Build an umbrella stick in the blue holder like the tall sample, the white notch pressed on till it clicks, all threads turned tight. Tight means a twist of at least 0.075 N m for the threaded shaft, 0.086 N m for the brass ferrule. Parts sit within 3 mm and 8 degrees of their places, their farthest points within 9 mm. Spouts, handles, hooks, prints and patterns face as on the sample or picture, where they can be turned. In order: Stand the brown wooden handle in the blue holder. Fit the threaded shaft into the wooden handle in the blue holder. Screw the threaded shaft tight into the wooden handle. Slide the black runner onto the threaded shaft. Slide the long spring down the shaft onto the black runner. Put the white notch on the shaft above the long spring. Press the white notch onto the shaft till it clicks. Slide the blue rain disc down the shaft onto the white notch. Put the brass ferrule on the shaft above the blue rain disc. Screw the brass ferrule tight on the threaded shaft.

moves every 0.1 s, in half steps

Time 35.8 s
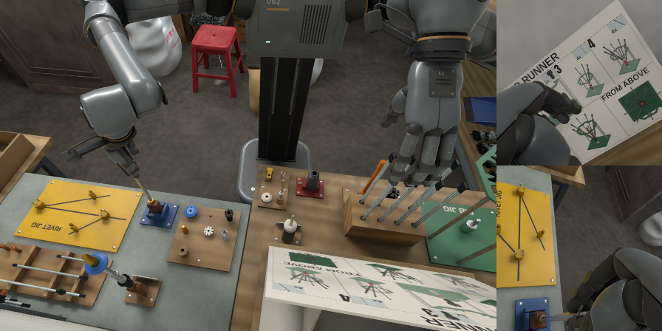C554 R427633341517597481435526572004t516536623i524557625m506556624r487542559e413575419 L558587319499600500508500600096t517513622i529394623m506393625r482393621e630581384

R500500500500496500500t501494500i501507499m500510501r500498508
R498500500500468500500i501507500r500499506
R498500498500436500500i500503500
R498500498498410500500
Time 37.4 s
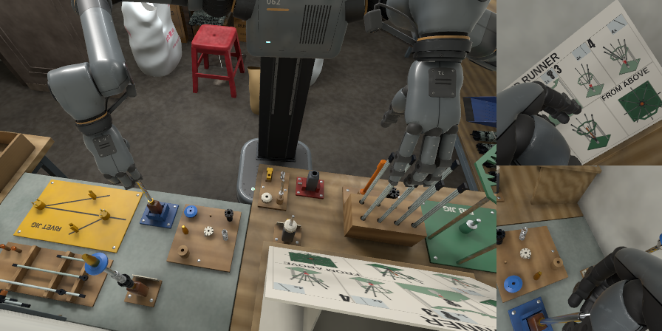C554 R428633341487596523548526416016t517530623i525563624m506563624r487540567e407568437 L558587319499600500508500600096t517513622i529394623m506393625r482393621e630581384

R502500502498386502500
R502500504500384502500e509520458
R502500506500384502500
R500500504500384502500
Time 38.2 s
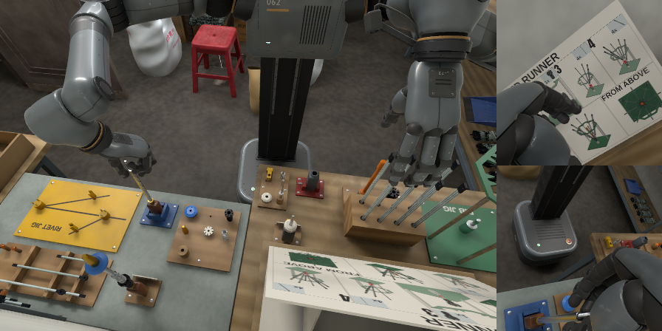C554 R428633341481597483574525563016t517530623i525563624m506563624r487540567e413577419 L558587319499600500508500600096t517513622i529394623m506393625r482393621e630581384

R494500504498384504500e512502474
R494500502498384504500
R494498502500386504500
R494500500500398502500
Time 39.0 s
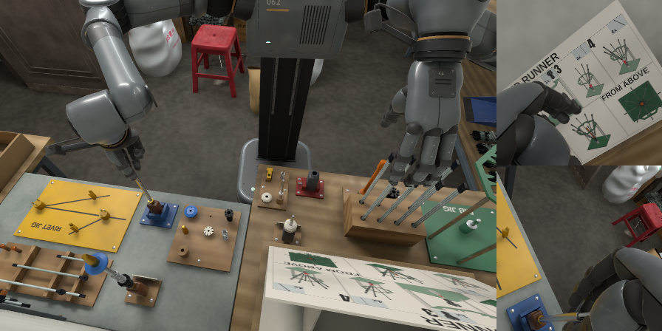C554 R427633342509597476468525591016t517530623i525563624m506563624r487540567e414578416 L558587319499600500508500600096t517513622i529394623m506393625r482393621e630581384

hold
Ri500499500m500499500
Rt500503500i500496500m500495500
R500498500500502500500
Rt500503500i500496500m500495500
R500500500t500503500i500495500m500495500
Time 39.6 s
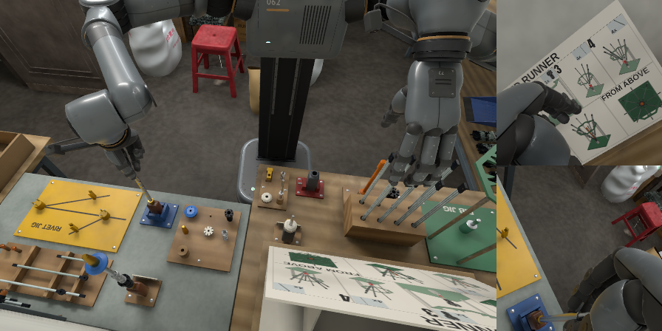C554 R427633342509597476469525592009t517533623i525559624m506558624r487540567e414578416 L558587319499600500508500600096t517513622i529394623m506393625r482393621e630581384

Rt500503500m500495500
Rt500503500i500495500m500495500
R500500500500506500500t499500500i500499500m500500499
R502500500500534500500t500504499i500498499m500499499r500500499
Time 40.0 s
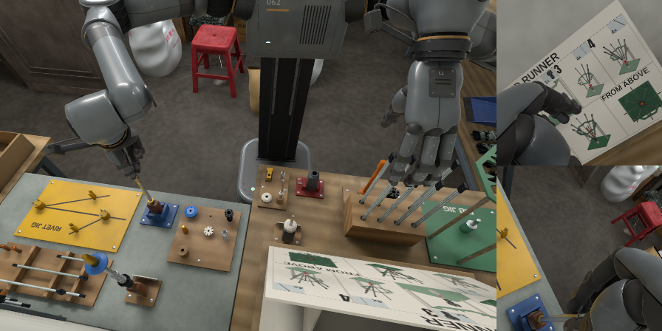C554 R427633341508597476471525592004t517534624i524556625m506553625r487540567e414578416 L558587319499600500508500600096t517513622i529394623m506393625r482393621e630581384

R504500500500566500500t501508497i500497498m500498498r500500497e504496494
R504500500500592500500t502509497i500496498
R506500500500608498500t502509497i500495498m500496498r500500497
R504500500502614498500t502509497r500500497
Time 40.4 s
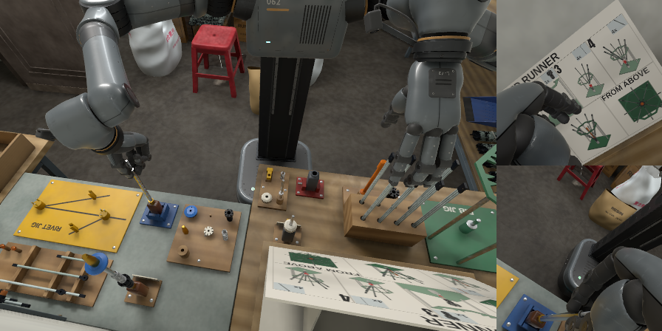C554 R427633341491597475532526591001t517537622i524555624m506554624r487540564e414578415 L558587319499600500508500600096t517513622i529394623m506393625r482393621e630581384

R502498500502614498500i500495498m500496498r500500497e492490516
R504498498500616498500t502509497i500494498m500496498r500500497
R502498496500616500500r500500497
R502498496500614500500
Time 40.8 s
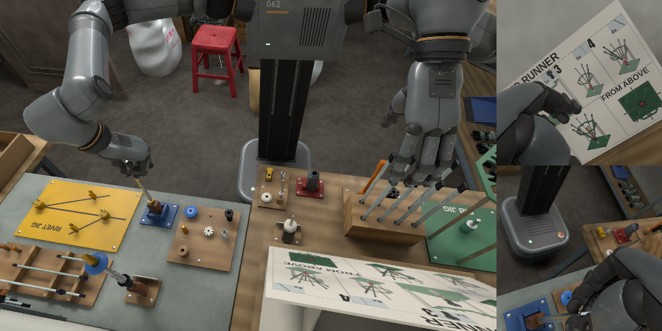C554 R428633341475597492591526534000t517537622i524555624m506553623r487540560e412576420 L558587319499600500508500600096t517513622i529394623m506393625r482393621e630582384

R502498496500614498500r500501497
R500498496500616498500e483472552
R498498496500616498500
R498500498500616500500r500501499
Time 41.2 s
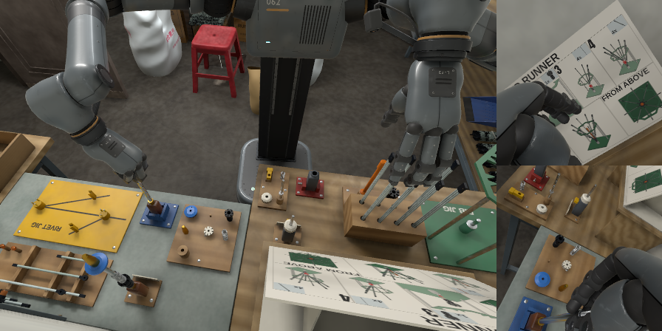C554 R428633341478596514583526451000t517537622i524555624m506553623r487541557e409571431 L558587319500600500508500600096t517513622i529394623m506393625r482393621e630581384

R498500498500614500500
R496500498500610500500
R496500500500610500500
R496500500500612500500
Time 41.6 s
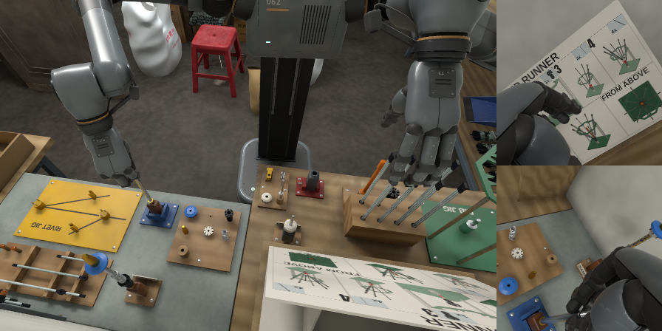C554 R428633341495596527518527405000t517537622i524555624m506553623r487542557e407568438 L558587319500600500508500600096t517513622i529394623m506393625r482393621e630581384

R496500500500614498500
R498500500500614498500
R498500502500616500500
R496500502502616500500e504508470
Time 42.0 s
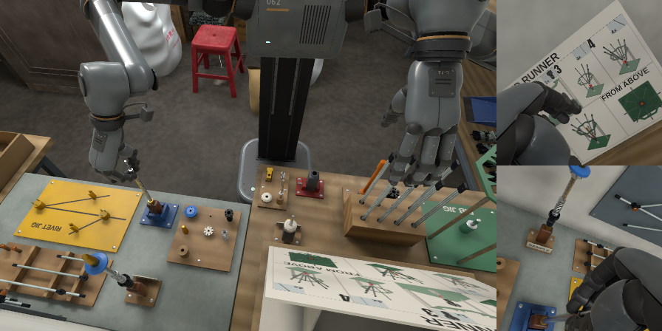C554 R427634341517596520439526425000t517537622i524555624m506553623r487542557e407569437 L558587319500600500508500600096t517513622i529394623m506393625r482393621e630581384

R496500502502616500500
R498500504502616500500
R500500504502616498500
R500500504502616498500
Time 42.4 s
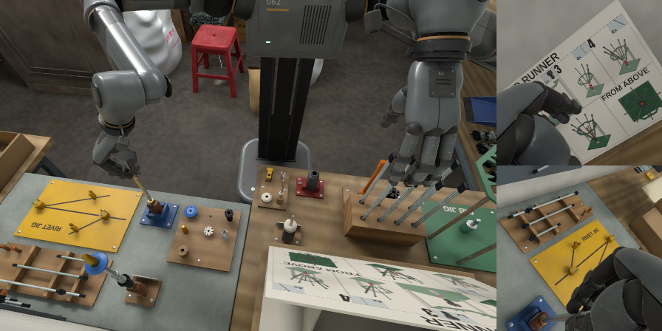C554 R427634341526597500404526499000t517537622i524555624m506553623r487542557e409572428 L558587319500600500508500600096t517513622i529394623m506393625r482393621e630581384

R502500506502616498500e517516452
R504500506502604500500
R504500504504586500500
R502500502502552498500
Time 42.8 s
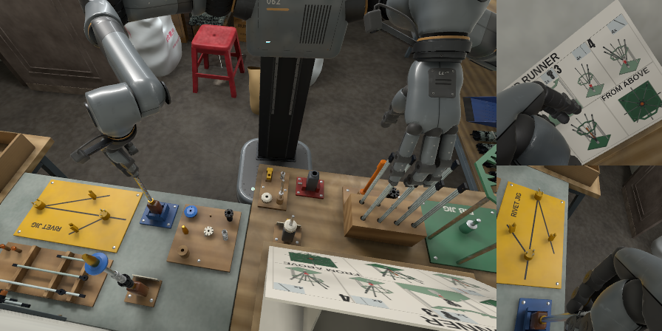C554 R427634341518597482430525567000t517537622i524555624m506553623r487542557e413576419 L558587319500600500508500600096t517513622i529394623m506393625r482393621e630581384

hold
hold
hold
Rt501505499i500497499m500498500
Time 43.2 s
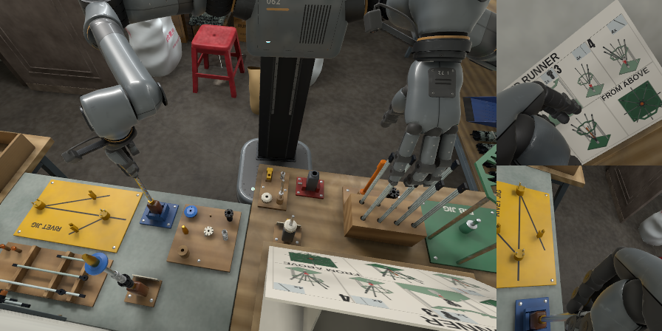C554 R427634341517597481436526572001t517536623i524555624m506553624r487542557e413576419 L558587319499600500508500600096t517513622i529394623m506393625r482393621e630581384

Rt500501500i500499500m500499500
Rt500499500i500501500m500501500
R500500500500494500500t500499500i500502500m500502500
R500500500500466500500t500498500i500503500m500503500
R498500498500436500500t500498500i500503500m500503500
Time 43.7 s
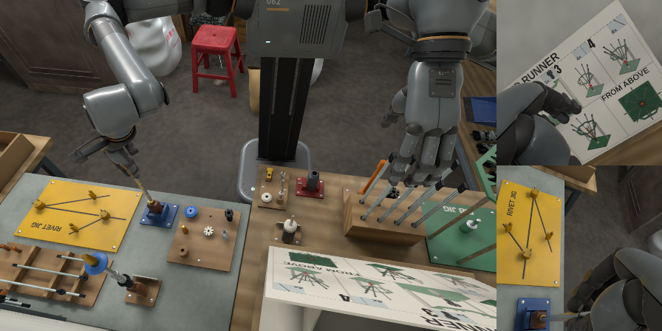C554 R427634341521597485424526559006t517534623i524558624m506555624r486542557e412576419 L558587319499600500508500600096t517513622i529394623m506393625r482393621e630581384

R498498496498410500500t500497500i500503500m500504500e488482532
R498498496498394502500i500503500m500503500r500500501
R500498498498388502500i500503500m500505500r500499504
R502500498498388500500i500503500r500499505
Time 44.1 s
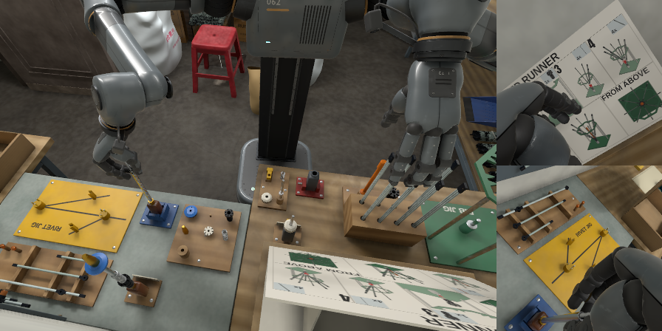C554 R427634341526597504404526487012t517532623i525561624m506560624r487542559e409572427 L558587319499600500508500600096t517513622i529394623m506393625r482393621e630581384

R504500496498386500500t500499501m500504501r500499505
R504498496498386502500r500499505
R504498498498386500500r500499505
R504500498498386500500e498478530
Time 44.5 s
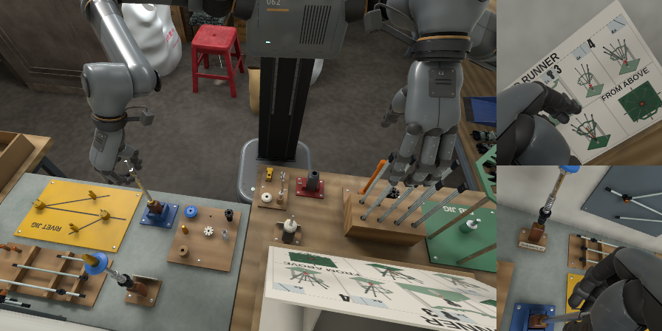C554 R428634341514596523449527418015t516531624i525563624m506563624r487540565e407569437 L558587319499600500508500600096t517513622i529394623m506393625r482393621e630581384

R504498498498386500500
R504498500498388500500r500500501
R504500500498388500500
R502500500498386500500
